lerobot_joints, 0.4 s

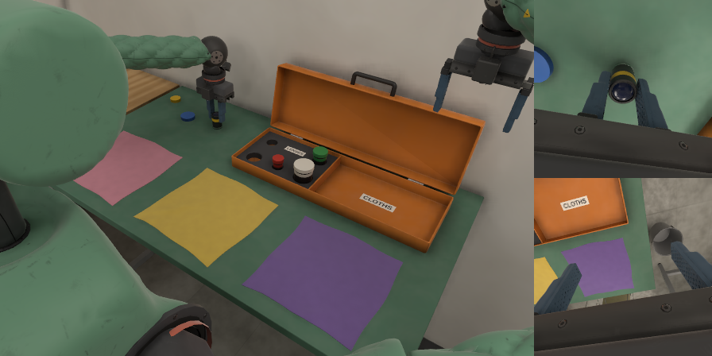R joints 115 51 -96 105 -72 99 -126, 732 -265 340, 0 0 -100, 0 -100 0, 110. L joints 92 58 -99 91 91 -82 33, 836 444 40, 0 0 -100, 0 -100 0, 31. Torso joints 543. Camera -16 -333 714, 64 44 -63, 57 -82 1
{"right_j1.pos": 115.4, "right_j2.pos": 51.5, "right_j3.pos": -96.5, "right_j4.pos": 104.9, "right_j5.pos": -71.6, "right_j6.pos": 98.7, "right_j7.pos": -126.1, "right_grip.pos": 100, "left_j1.pos": 92.3, "left_j2.pos": 57.6, "left_j3.pos": -99.3, "left_j4.pos": 90.5, "left_j5.pos": 91.0, "left_j6.pos": -82.3, "left_j7.pos": 32.8, "left_grip.pos": 28, "t1.pos": 543.0}

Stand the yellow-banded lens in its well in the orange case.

{"right_j1.pos": 115.4, "right_j2.pos": 51.5, "right_j3.pos": -96.5, "right_j4.pos": 104.9, "right_j5.pos": -71.6, "right_j6.pos": 98.7, "right_j7.pos": -126.1, "right_grip.pos": 100, "left_j1.pos": 92.4, "left_j2.pos": 57.6, "left_j3.pos": -99.1, "left_j4.pos": 90.5, "left_j5.pos": 91.1, "left_j6.pos": -82.6, "left_j7.pos": 32.8, "left_grip.pos": 23, "t1.pos": 543.0}
